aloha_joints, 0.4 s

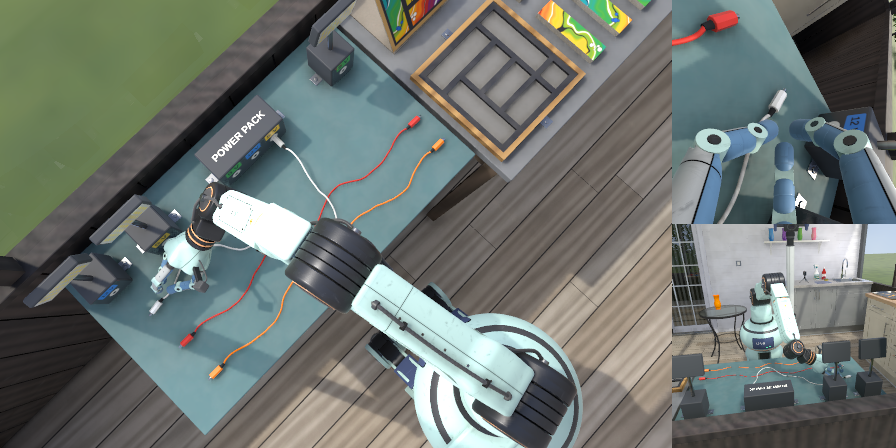R joints -13 57 78 -105 -56 107, 554 349 864, -1 83 -55, 87 28 41, 13, tips 0 -15 146, 13 7 147, -13 7 146. Torso joints 279. Base. Camera 292 104 1914, 10 -10 -99, -69 -73 0
[-0.232, 0.995, 1.353, -1.829, -0.970, 1.866, 0.09, 0.000, -0.015, 0.146, 0.013, 0.007, 0.147, -0.013, 0.007, 0.146, 0.279, 0.000, 0.000, 0.000]

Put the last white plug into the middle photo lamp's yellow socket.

[-0.239, 1.029, 1.317, -1.827, -0.988, 1.854, 0.10, 0.000, -0.014, 0.146, 0.012, 0.006, 0.147, -0.013, 0.007, 0.147, 0.279, 0.000, 0.000, 0.000]
